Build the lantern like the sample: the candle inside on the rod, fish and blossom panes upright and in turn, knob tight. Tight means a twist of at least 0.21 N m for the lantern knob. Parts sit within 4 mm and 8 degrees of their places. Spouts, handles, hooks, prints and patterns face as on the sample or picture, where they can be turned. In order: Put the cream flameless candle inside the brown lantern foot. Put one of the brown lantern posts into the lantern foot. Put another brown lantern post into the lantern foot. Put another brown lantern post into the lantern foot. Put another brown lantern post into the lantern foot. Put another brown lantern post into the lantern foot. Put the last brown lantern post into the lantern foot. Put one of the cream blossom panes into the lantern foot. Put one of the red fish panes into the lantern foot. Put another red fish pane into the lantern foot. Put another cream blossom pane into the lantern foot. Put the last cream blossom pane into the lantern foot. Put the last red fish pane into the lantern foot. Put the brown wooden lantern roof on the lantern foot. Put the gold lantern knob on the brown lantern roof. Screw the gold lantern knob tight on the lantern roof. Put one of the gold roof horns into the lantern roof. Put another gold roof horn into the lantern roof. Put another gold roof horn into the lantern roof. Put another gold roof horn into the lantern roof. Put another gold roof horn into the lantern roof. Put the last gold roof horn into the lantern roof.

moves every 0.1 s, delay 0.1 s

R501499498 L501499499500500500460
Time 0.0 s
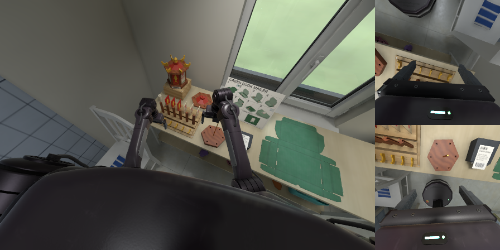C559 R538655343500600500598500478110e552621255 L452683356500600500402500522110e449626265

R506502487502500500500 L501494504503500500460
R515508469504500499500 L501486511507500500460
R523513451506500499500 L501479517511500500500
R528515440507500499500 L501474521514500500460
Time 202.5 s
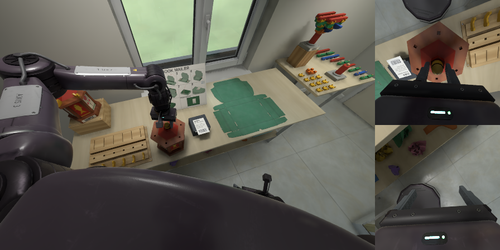C559 R575677263507594533597500478110e552594163 L475646335500600500401500511040e409554314

hold
hold
hold
L500499499500504500500
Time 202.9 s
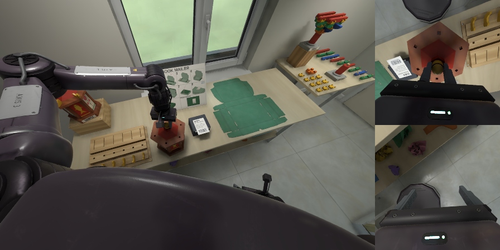C559 R575677263507594533597500478110e552594163 L475646335500600500401500511028e409554314

L500499499500522500500
L500500499500542500500e503495501
L500500499500551500500
L500500499500550500500
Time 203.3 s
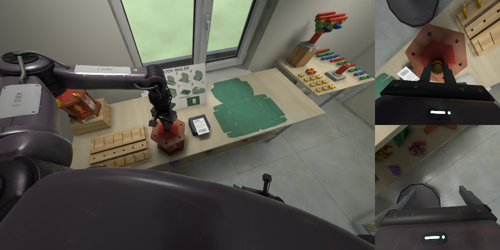C559 R575678263507594533597500478110e552595163 L475646335500600500414500551028e410553315

L500500499500538500500e501495501
L500500499500525500500
L500500499500519500500
L500500499500517500500
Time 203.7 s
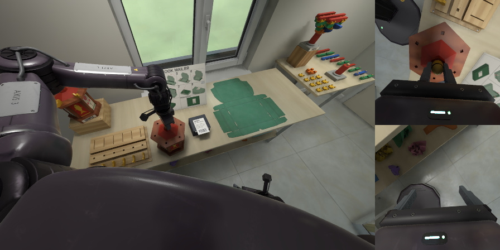C559 R575678264507594533597500478110e552595163 L475646335500600500451500587028e410551315

L500500499500517500500
L499500499500518500500
L499500499500517500500e500496500
L500500499500517500500
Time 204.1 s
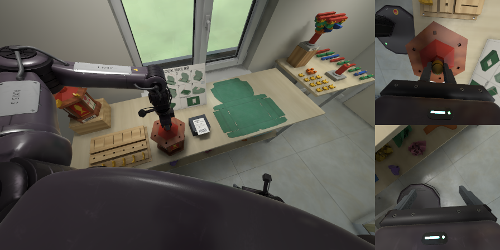C559 R575678263507594533597500478110e552595163 L475646335500600500473500596028e410550315

L500500499500517500500
L500500499500517500500
L500500499500518500500
L500500499500520500500
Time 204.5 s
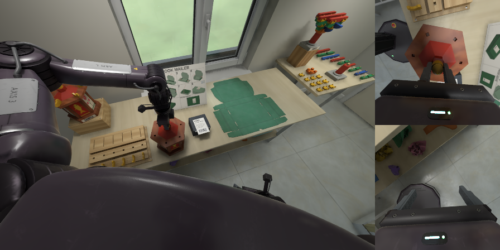C559 R575677263507594533597500478110e552594163 L475645335500600500502500600028e411548315

L500500499500532500500e501492501
L500500499500543500500
L500500499500536500500
L500500499500525500500
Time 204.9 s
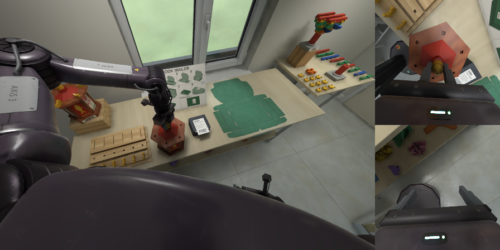C559 R575678263507594533597500478110e552595163 L475647335500600500550500586028e411547316

L500500499500519500500
L500500499500517500500
L500500500500517500500
L500500500500520500500
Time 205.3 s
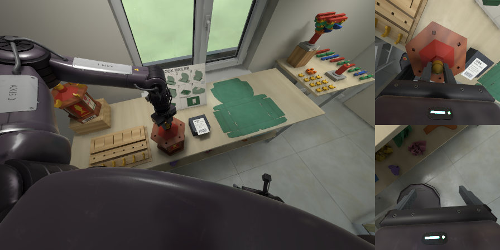C559 R575678263507594533597500478110e552595163 L475647335500600500573500568028e412546316

L500500500500532500500e503493501
L500500500500545500500
L500500500501552500500
L500500499500551500500e504491501
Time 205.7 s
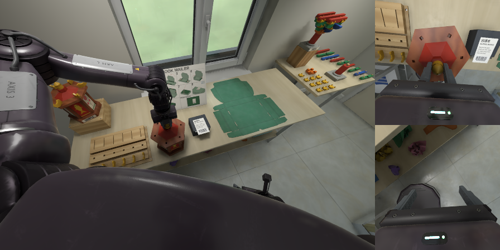C559 R575678264507594533597500478110e552595163 L475646336500600500598500520027e413544316

L500500499500538500500
L500500499500524500500
L500500499500518500500
L500500499500517500500
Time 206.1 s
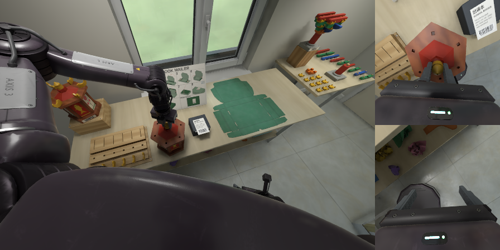C559 R575678263507594533597500478110e552595163 L475646335500600500596500472027e414541316

L500500499500518500500
L500500499500520500500
L500500499500532500500
L500500499500545499500e501499500
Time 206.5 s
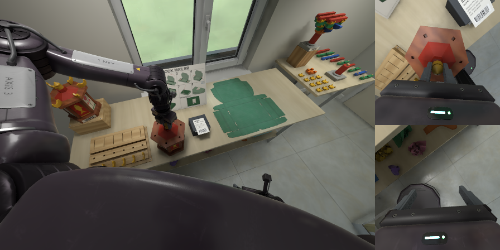C559 R575678263507594533597500478110e552595163 L475646335500600500584500446027e415540316

L500500499500551500500
L500500499500550500500e499499500
L499500499500538500500e498505500
L499500499500525500500
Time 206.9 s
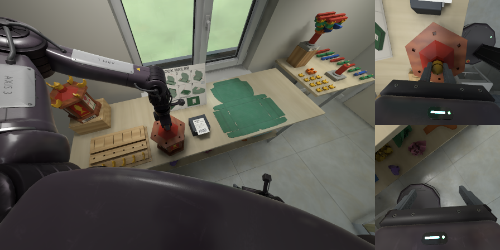C559 R575678263507594533597500478110e552595163 L475647335500600500528500404027e415539316

L499500499500519500500
L499500499500518500500
L500500499500517500500
L500500499500519500500
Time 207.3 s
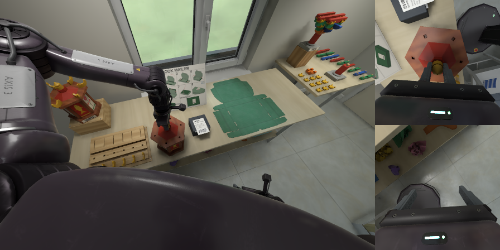C559 R575678263507594533597500478110e552595163 L475647335500600500491500400027e415539316

L500500499500532500500e499503500
L499500499500546500500
L499500499500552500500
L499500499500549500500
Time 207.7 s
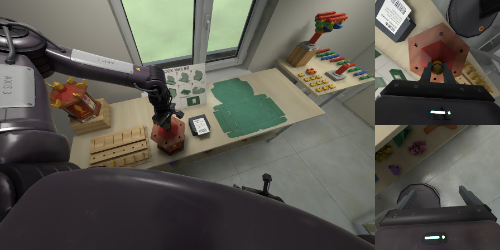C559 R575677263507594533597500478110e552594163 L475646335500600500440500420027e415539316

L500500500500531500500
hold
hold
L499500500500500500500
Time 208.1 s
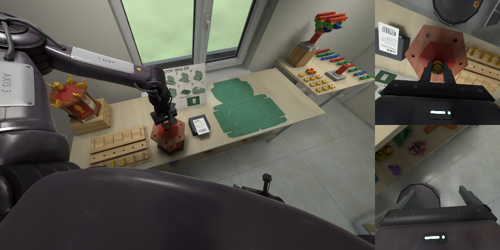C559 R575677263507594533597500478110e552594163 L475646335500600500415500447027e416537316

hold
hold
L500500500500500500513
hold
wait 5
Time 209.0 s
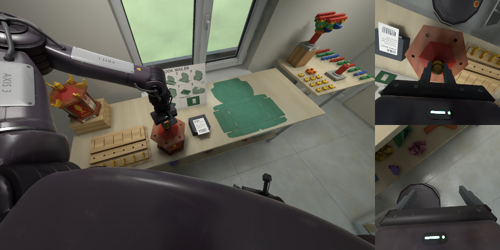C559 R575678264507594533597500478110e552595163 L475646335500600500415500448027e416537317

hold
L500499498500496500500
L500499498500477500500
L500499498500458500500
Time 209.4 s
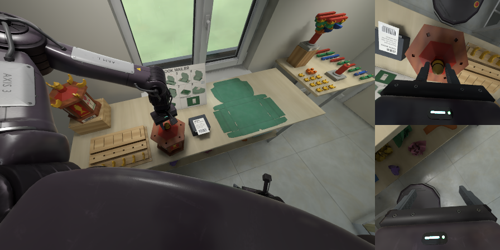C559 R575677263507594533597500478110e552594163 L475647335500600500416500446040e416537316

L499499499500449500500
L499499500500447500500
L500499500500447500500e498506500
L500500499500447500500
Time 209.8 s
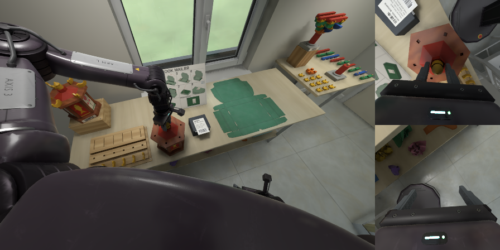C559 R575677263507594533597500478110e552594163 L475646335500600500472500404040e413541316

L501500499500448500500
L500500499500448500500
L500499499500447500500
L500499499500447500500e500507500
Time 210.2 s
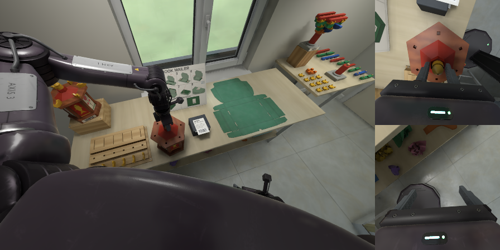C559 R575678263507594533597500478110e552594163 L475647335500600500549499413040e412545316

L500499499500447501500
L500499499500447501500
L500500498500447500500
L500499499501447500500e498506499
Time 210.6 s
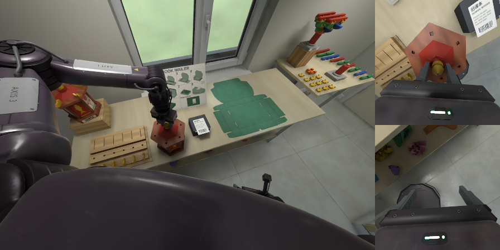C559 R575678263507594533597500478110e552594163 L475647335500600499597500476040e411549315

L500499499501447500500
L501499499500448500500
L500500499499448500500e499506500
L500500499500447500500
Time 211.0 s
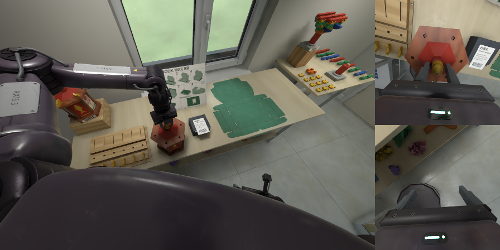C559 R575678263507594533597500478110e552594163 L475646335500600500585500553040e410552315

Re500501500 L500500499500447500500e502497501
L500499499500447500500
L501498500500448500500e500502501
L500500499500448500500e501502501
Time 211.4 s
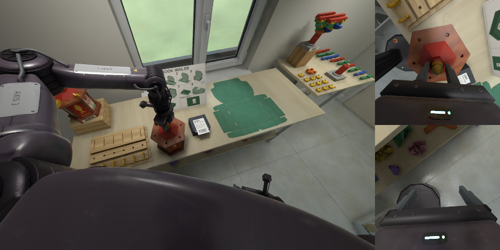C559 R575678263507594533597500478110e552594163 L475647335500600500521500598040e410552315

Re501500501 L500500499500447500500e502496501
L500499499500447500500
L500499499500447500500
Re500501499 L500499499500447500500e501499501
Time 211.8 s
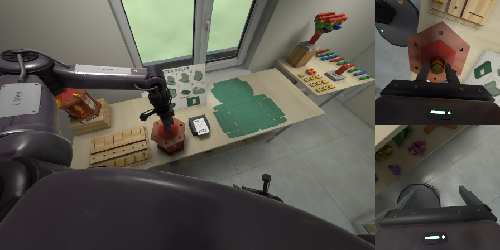C559 R575678263507594533597500478110e552595163 L475647335500600500453500588040e410553315

L500499499500447500500e502493501
Re497502501 L500499499500451500500
L500500499500470500500
L500500499500489500500
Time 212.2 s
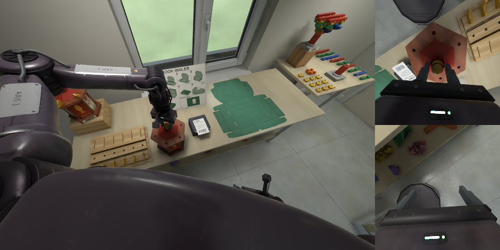C559 R575678263507594533597500478110e551595163 L475647335500600500402500520040e410553315

L500499499
hold
L500499499500501500460
hold
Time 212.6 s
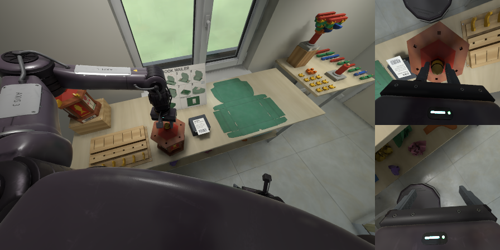C559 R575678263507594533597500478110e551595163 L475647335500600500400500510040e410553315

hold
hold
hold
hold
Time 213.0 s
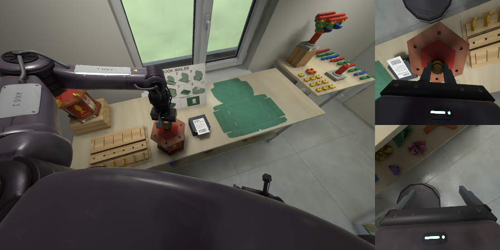C559 R575678263507594533597500478110e551595163 L475647335500600500401500510028e409553315

L500499499500503500500
L500499499500522500500e501496501
L500499499500543500500
L500500499500551500500e504491502
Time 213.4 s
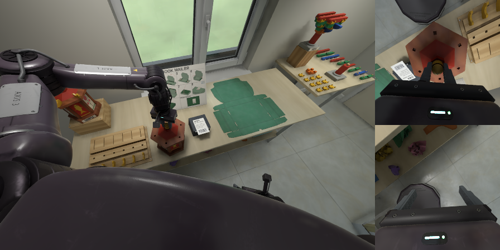C559 R575678263507594533597500478110e551595163 L475647335500600500406500533027e410552315

L500500499500552500500
L500500499500553500500
L500500499500553500500
L499500499500553500500e503492501
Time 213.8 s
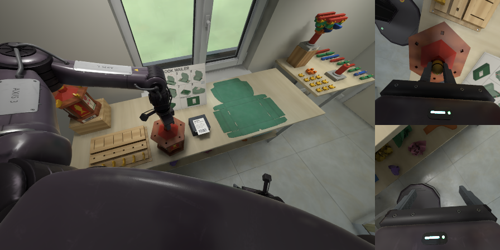C559 R575678263507594533597500478110e551595163 L475647335500600500458500591027e411549315

L499500499500554500500
L499500499500553500500
L500500499500553500500e505491502
L500500499500553500500
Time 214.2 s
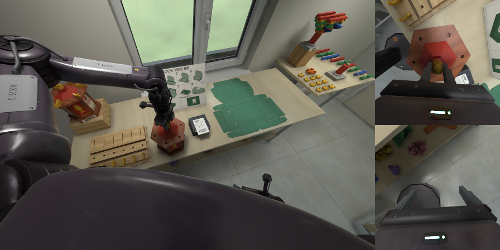C559 R575678263507594533597500478110e551595163 L475647335500600500536500593027e412546316

L500500499500553500500
L500500500500553500500e505491501
L500500500500553500500
L500500500500553500500
